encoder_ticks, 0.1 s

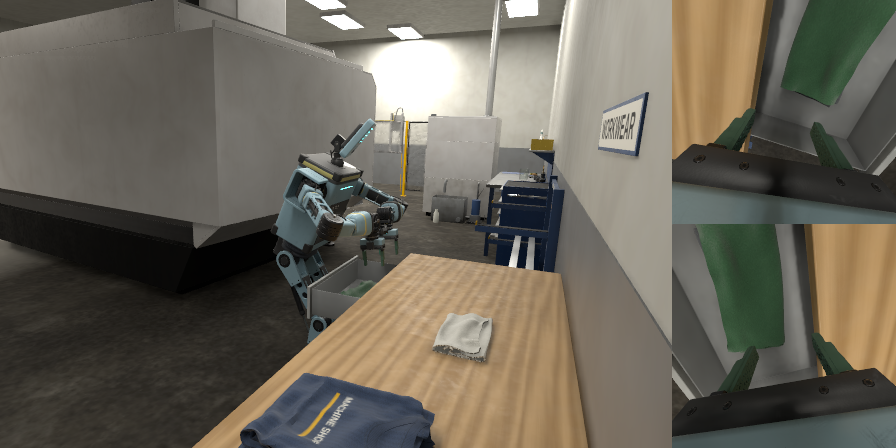R joints 87 49 -86 129 60 -87 -10, 378 -184 845, 13 0 -99, 99 0 13, 75. L joints 87 21 -86 116 57 -96 2, 386 35 847, 15 0 -99, -99 0 -15, 78. Torso joints 440. Base. Camera 975 -2084 1449, -38 90 -20, 92 39 2
3036,2601,1070,3518,2727,1054,1937,75,3039,2285,1067,3365,2699,959,2070,78,440,0,0,2048

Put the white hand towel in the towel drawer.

3073,2547,1099,3453,2794,1022,1913,75,3067,2314,1105,3337,2760,957,2009,78,439,0,0,2048
